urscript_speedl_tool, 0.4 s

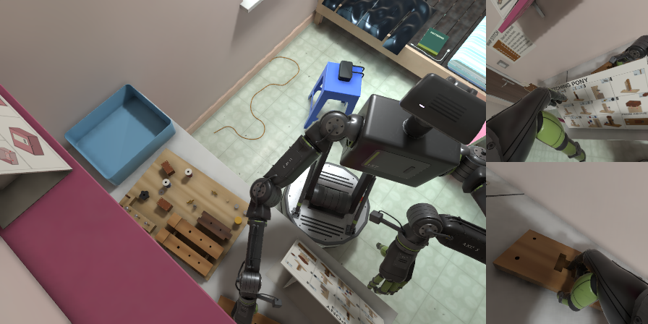R 44 1240 -128, 24 97 -11, -45 1 -89, 23, tips 14 23 124, 15 78 125, 6 44 69, -10 40 62, -21 39 55. L 386 910 35, 0 100 0, 31 0 95, 96, tips 15 12 123, 21 -106 124, 4 -106 125, -13 -107 122, -28 -104 102. Base. Camera 1261, 1 93 36, 100 -1 0

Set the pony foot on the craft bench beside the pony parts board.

speedl(in_tool([0.026, -0.002, -0.102, -0.01, -0.01, -0.02]), a=5) # right
rq_move(238) # right
set_thumb([0.000, 0.000, 0.000]) # right
set_index([0.000, 0.000, 0.000]) # right
set_middle([0.000, 0.000, -0.010]) # right
set_ring([0.000, 0.002, -0.008]) # right
set_little([-0.001, 0.000, -0.005]) # right
speedl(in_tool([0.000, 0.000, 0.000, 0.00, 0.00, 0.00]), a=5) # left
rq_move(0) # left
set_thumb([0.000, 0.000, 0.000]) # left
set_index([0.000, 0.000, 0.000]) # left
set_middle([0.000, 0.000, 0.000]) # left
set_ring([0.000, 0.000, 0.000]) # left
set_little([0.000, 0.000, 0.000]) # left
set_base([0.000, 0.000, 0.000])
